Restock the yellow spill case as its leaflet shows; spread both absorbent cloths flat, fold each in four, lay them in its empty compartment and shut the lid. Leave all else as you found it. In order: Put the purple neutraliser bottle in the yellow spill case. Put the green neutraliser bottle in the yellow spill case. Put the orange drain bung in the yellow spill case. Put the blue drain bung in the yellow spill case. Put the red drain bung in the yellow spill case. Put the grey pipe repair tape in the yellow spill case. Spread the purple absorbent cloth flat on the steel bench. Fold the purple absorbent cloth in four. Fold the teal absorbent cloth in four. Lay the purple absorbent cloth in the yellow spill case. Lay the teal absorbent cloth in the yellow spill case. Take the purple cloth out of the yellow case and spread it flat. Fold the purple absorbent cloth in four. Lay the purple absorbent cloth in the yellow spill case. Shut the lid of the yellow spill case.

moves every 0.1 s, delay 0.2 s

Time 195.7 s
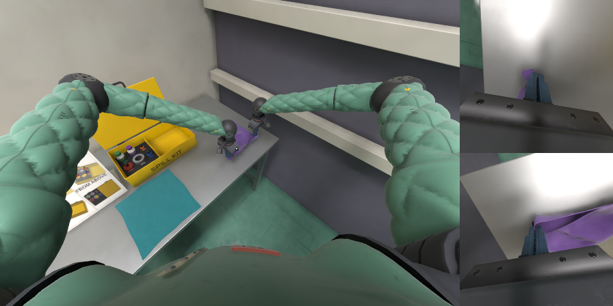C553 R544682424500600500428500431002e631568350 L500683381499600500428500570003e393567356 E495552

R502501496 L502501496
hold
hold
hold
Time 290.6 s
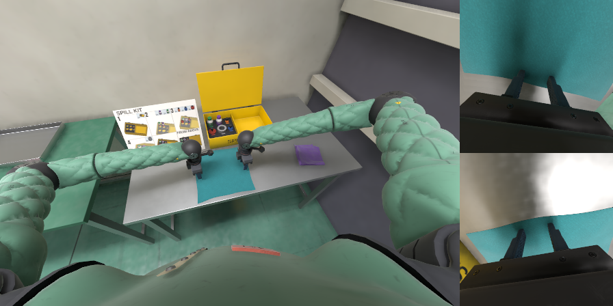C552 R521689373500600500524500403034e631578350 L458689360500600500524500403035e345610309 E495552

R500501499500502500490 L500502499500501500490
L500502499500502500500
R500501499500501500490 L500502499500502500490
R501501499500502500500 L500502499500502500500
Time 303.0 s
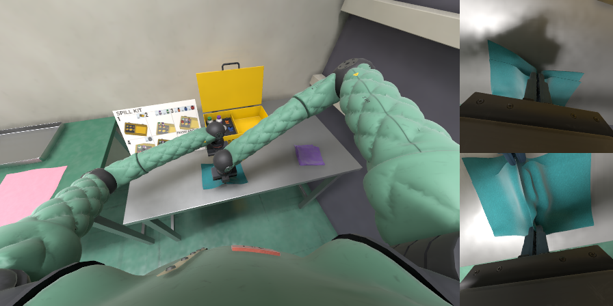C553 R493678344497599512598500522003e597558367 L486678373503599488598500521003e375633318 E495552

hold
hold
hold
hold
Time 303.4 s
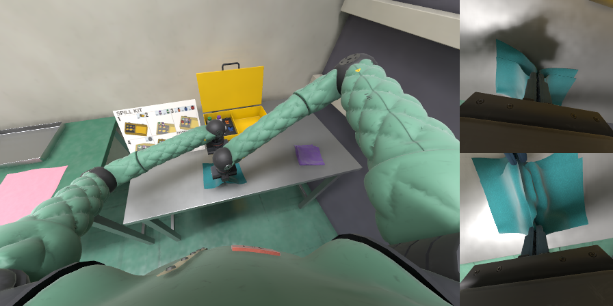C553 R493678344497599512598500521003e597558367 L486678373502599488598500521003e375633318 E495552

R502484499 L501484499
R501468499 L500468499
R493457497 L493457498e489477513
R483453494 L483453495500500500500e478466513
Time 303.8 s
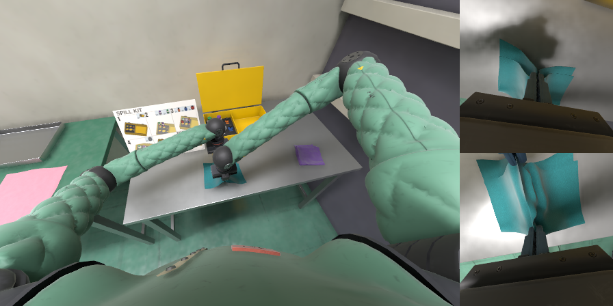C553 R493669344497599512598500521003e599553367 L486669372502599488598500522003e375631319 E495552

R474454492 L474453493e469457510
R467457491 L467455492e465456504
R462463489 L462462491e465466494
R463474490 L463474490
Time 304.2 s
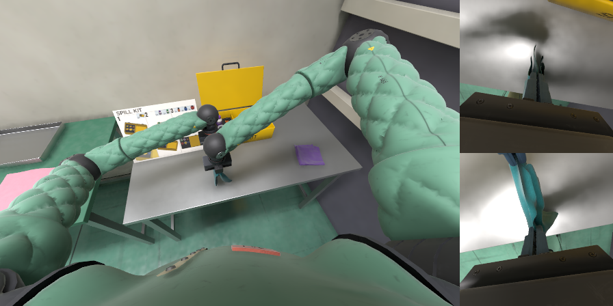C553 R483652341497599512598500521003e591541369 L476652371503599489598500522003e362614323 E495552

R480501494499499502500 L479501494499500502500
R501528499499499505500e507526500 L500527499499500505500
R523539504498500507500 L523538504498500507500
R536537508498500508500 L536536508498501508500e537505527
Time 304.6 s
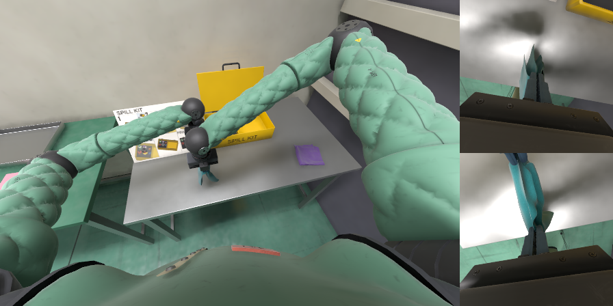C552 R476653340493599511597504522003e586542371 L470653369499599487598504522003e358610320 E495552

R541534508498500508500 L540533509499501508500e541494533
R541533507498499509500 L539531508499501508500e544497532
R540532507498499509500 L538531507498500509500e548495534
R540529508498500509500 L538528508498500509500e553495533
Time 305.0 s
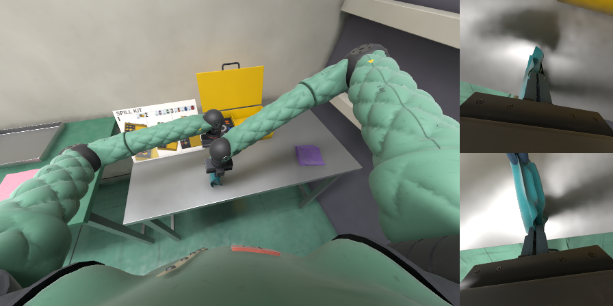C553 R489667343483598508596515522003e606554364 L482667372488598485597515520003e372612331 E495552

R538527508498500509500 L538526509499501509500e556492532
R536525507498499510500e554523469 L537525508498501509500e556490530
R530520506499499509500e548526468 L530518507499501508500e549493522
R525516505499500507500e536518474 L523514505499500507500e541501513
